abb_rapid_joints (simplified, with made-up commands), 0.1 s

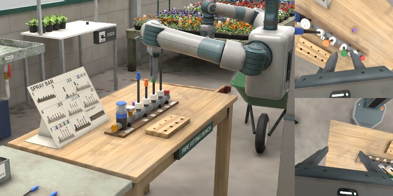R joints 106 68 -88 121 -76 102 -126, 473 -381 269, 0 0 -100, 0 100 0, 128. L joints 101 10 -98 81 102 -86 -73, 641 -23 204, 0 0 -100, 61 -79 0, 51. Torso joints 685. Base. Camera -354 2110 842, 41 -86 -31, -90 -44 0
T_ROB_R: MoveAbsJ [106.3,68.4,-87.7,120.9,-75.8,101.6,-125.9], v10, fine, tool0;
T_ROB_R: g_MoveTo 128.0;
T_ROB_L: MoveAbsJ [101.4,10.1,-97.7,81.1,101.8,-86.3,-72.7], v10, fine, tool0;
T_ROB_L: g_MoveTo 51.4;
Set_torso [685.2];
Set_base [0.0,0.0,0.0];

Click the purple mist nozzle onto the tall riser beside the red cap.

T_ROB_L: MoveAbsJ [102.3,9.5,-96.8,78.8,102.8,-87.8,-74.2], v100, fine, tool0;
Set_base [-0.1,0.0,0.0];
